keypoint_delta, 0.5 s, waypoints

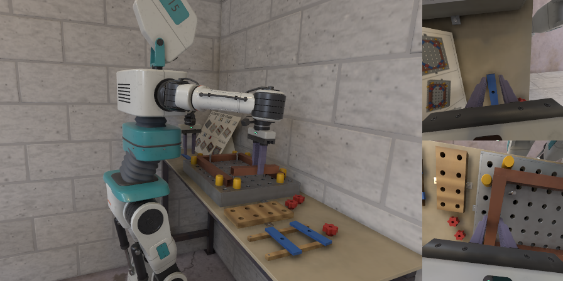R 198 319 1035, -3 100 -1, -38 0 92, 30. L -116 378 1537, 0 100 0, -90 0 -44, 37. Base. Camera 424, 1 19 98, 100 -3 0

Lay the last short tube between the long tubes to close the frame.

R503507501487500527510500472 L500500500 B500500500
